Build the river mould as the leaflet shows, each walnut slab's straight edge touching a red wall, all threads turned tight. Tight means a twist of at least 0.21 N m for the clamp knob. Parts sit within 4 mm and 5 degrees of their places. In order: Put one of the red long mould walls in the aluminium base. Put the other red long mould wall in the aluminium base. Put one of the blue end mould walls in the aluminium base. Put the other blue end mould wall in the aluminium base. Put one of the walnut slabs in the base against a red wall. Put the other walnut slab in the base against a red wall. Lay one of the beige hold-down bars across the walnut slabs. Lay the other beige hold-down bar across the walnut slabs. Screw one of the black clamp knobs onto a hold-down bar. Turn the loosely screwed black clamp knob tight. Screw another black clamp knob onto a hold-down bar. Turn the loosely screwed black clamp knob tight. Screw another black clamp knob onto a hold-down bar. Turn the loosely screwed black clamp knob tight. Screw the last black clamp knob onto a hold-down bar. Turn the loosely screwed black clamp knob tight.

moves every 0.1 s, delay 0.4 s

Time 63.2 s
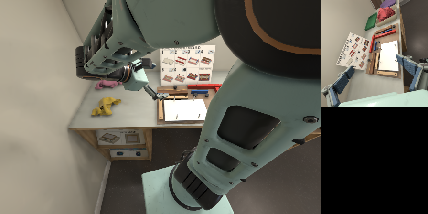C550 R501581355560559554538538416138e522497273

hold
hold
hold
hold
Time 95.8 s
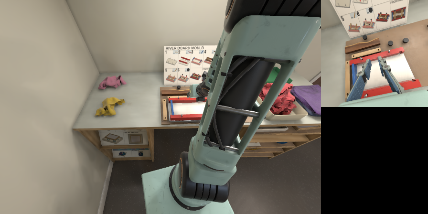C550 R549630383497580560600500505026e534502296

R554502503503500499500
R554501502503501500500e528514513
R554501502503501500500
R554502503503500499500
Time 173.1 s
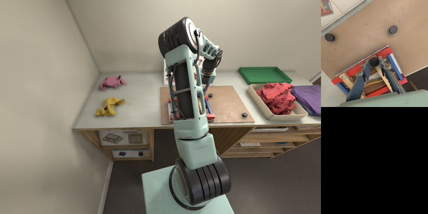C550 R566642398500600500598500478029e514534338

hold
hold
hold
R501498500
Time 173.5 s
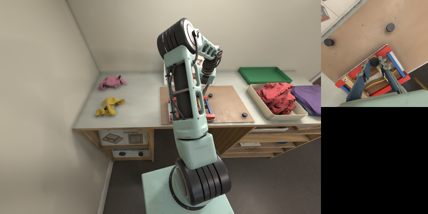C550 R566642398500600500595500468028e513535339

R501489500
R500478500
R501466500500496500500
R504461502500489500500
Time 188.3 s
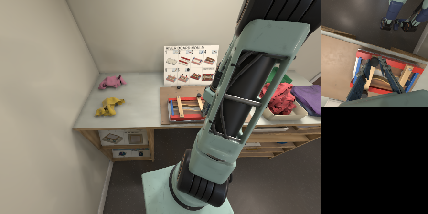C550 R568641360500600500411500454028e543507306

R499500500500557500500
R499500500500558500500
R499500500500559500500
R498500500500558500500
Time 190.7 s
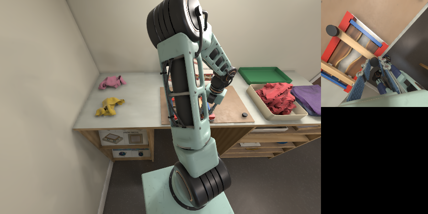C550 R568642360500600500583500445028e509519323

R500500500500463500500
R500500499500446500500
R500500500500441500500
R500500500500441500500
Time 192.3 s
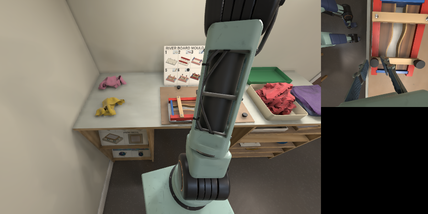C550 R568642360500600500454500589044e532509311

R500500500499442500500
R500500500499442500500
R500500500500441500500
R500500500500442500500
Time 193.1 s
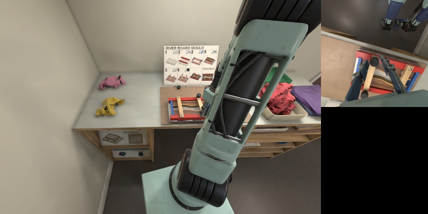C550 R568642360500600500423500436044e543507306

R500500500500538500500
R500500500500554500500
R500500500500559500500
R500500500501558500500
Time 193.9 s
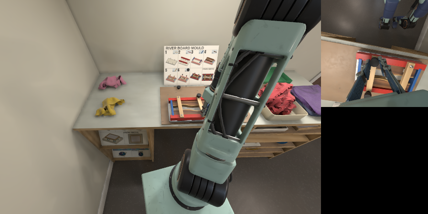C550 R568642360500600500407500463028e543507306

R499500500500558500500
R499500500500558500500
R499500500500559500500e482504508
R499500500500558500500
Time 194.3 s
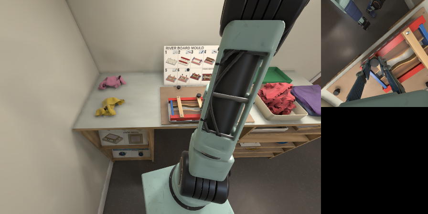C550 R568642360500600500408500540028e537508308

R499500500500558500500
R499500500500558500500
R499500501500559500500
R499500501500558499500
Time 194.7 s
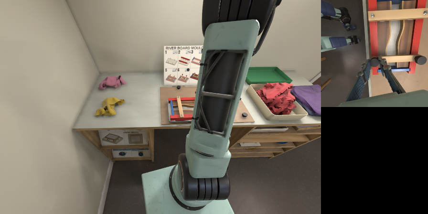C550 R568642360500600500484500599028e531509311

R499500501500557499500
R499500501501559500500
R499500501501559499500
R499500501500558499500
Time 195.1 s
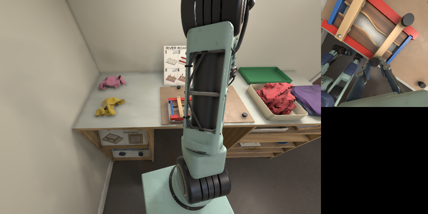C550 R568642360500600500567500575028e524511315

R499500501500558500500
R499500501500544499500
R499500501500521499500
R499500501500506500500
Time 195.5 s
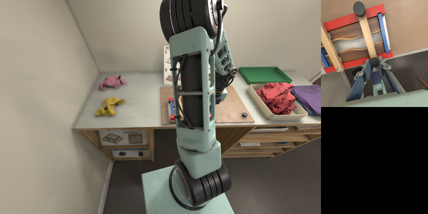C550 R568642360500600500600500505028e515515319

hold
hold
R499500501500499500510
R499500501500499500509
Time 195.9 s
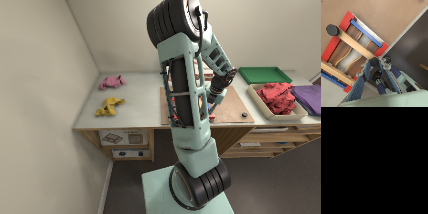C550 R568642360500600500584500446028e509519323

hold
hold
R501500499500486500507
R501500499500462500500
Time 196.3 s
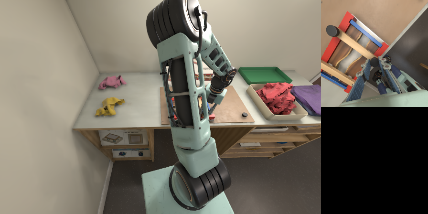C550 R568642360500600500583500445032e509519323

R500500500499446500500
R500500500500441500500
R500500500500441500500
R500500500500442500500
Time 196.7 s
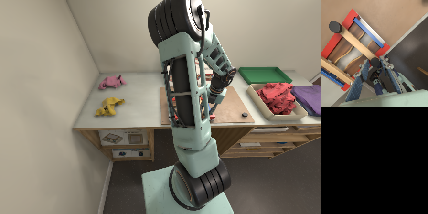C550 R568642360500600500591500459042e510518322

R500500500500442500500
R500500500500441500500
R500500500500442500500
R500500500500442500500
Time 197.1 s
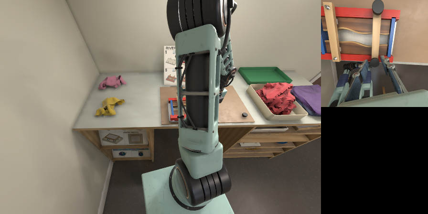C550 R568642360500600500589500545044e518513318

R500499500500442500500
R500500500499441500500
R500500500499441500500
R500500500500442500500
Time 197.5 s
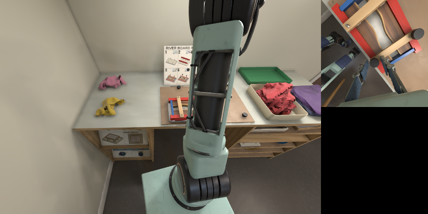C550 R568642360500600500531500595044e526510314

R501500500500442500500
R500500500500441500500
R500500500500442500500
R500500500499441500500
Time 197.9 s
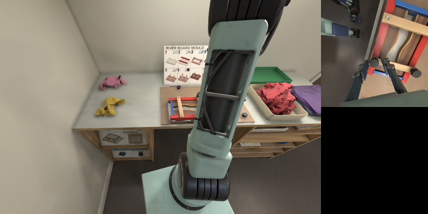C550 R568642360500600500436500577044e533508310

R500500500499441500500
R500500500500442500500
R500500500500442500500
R500500500500441500500
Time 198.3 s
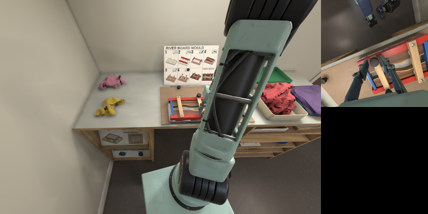C550 R568642360500600500400500498044e539508308

R500500500500456500475
hold
R500500500500511500500
R499500500500538500500
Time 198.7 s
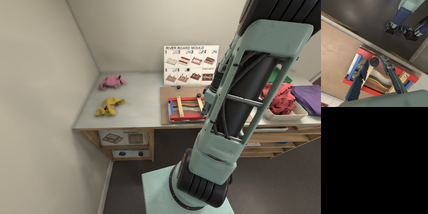C550 R568642360500600500440500420044e544507305

R500500501500554500500
R500500500500559500500
R500500500500558500500
R500500500500558500500
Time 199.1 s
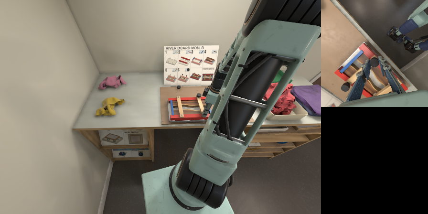C550 R568642360500600500457500410028e546507305

R499500500500558500500
R499500500501559500500
R499500500501559500500
R499500500500559500500
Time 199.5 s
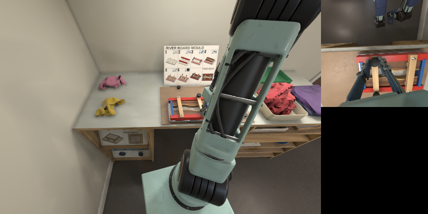C550 R568642360500600500403500474028e541508307

R499500500500558500500
R499500500500558500500
R499500500501559500500
R499500500501558500500e482504509
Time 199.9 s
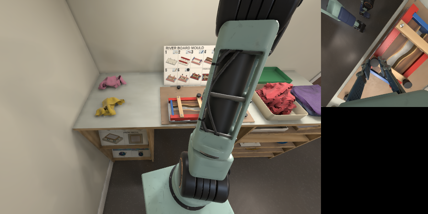C550 R568642360500600500426500568028e536508309

R499500500501558500500
R499500501501558500500
R499500501501559500500
R499500501500558500500
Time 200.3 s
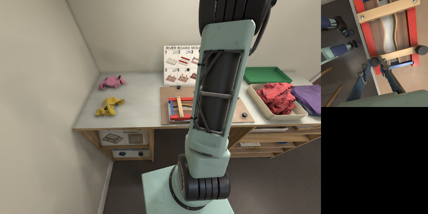C550 R568642360500600500507500600028e530509312

R499500501500558499500
R499500501500558499500
R499500501500558499500
R499500501500558499500
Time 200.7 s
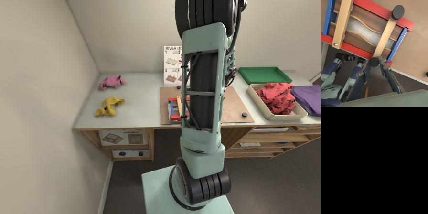C550 R568642360500600500582500557028e522512316

R499500501500544499500
R499500501500521499500
hold
hold
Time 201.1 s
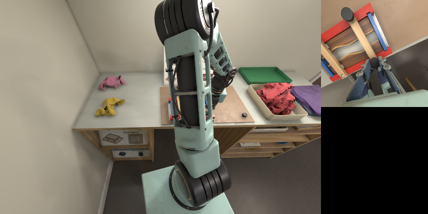C550 R568642360499600500596500472028e513517321

R499500501500500499510
R499500501500500499509
R499500501500499500500
hold
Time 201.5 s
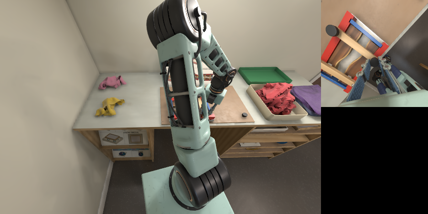C550 R568642360500600500584500445028e509520323

hold
hold
R501500499500495499507
R501500499500475500500
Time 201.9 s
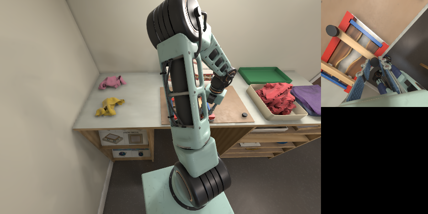C550 R568642360500600500583500445029e509519323

R500500499500453500500
R501500500500443500500
R500500500500442500500
R500500501500442500500
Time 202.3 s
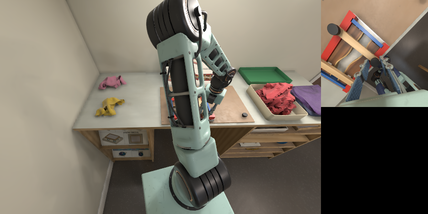C550 R568642360500600500585500448038e509519323

R500500500500442500500
R500500500500442500500
R500500500499442500500
R500499500499442500500
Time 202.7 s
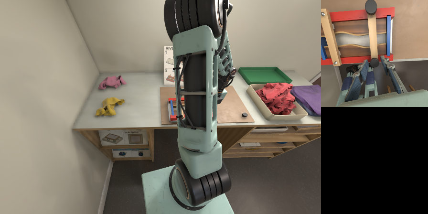C550 R568643360500600500597500525044e517514318

R500500500500441500500
R500500500500442500500
R500500500500442500500
R500500500500442501500
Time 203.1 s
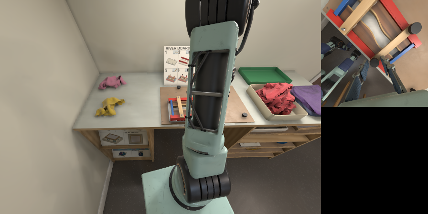C550 R568643360500600500531500595044e525511315

R500500499499441501500
R500500500500442500500
R500500500500441500500
R500500500500442500500
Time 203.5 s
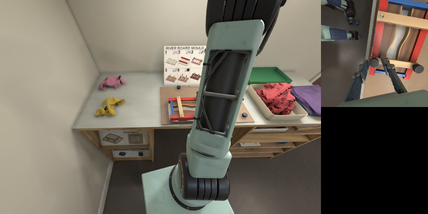C550 R568643360500600500445500583044e532509311

R500500501500442500500
R500500500500442500500
R500500500500441500500
R500500500500441500500
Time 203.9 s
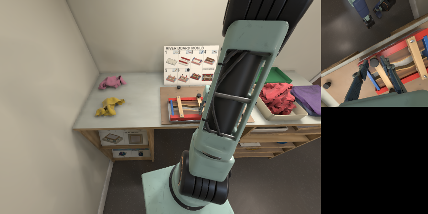C550 R568643360500600500402500519044e539508308

R500500500500446500475
R500500500500468500500
R500500500500495500500
R500500500500525500500
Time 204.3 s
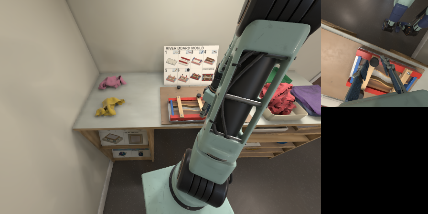C550 R568643360500600500431500428044e544508306

R500500500500548500500
R500500500500557500500
R500500500500559500500
R500500500500559500500
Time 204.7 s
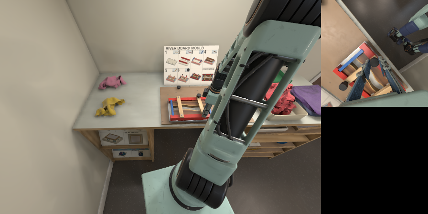C550 R568643360500600500457500410028e547508305

R500500500500559500500
R499500500500558500500
R499500500500557500500
R499500500500558500500
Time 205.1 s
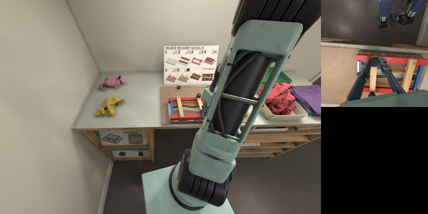C550 R568643360500600500403500474028e542508307

R499500500500558500500
R499500500500558500500
R499500500500559500500
R499500500500558500500
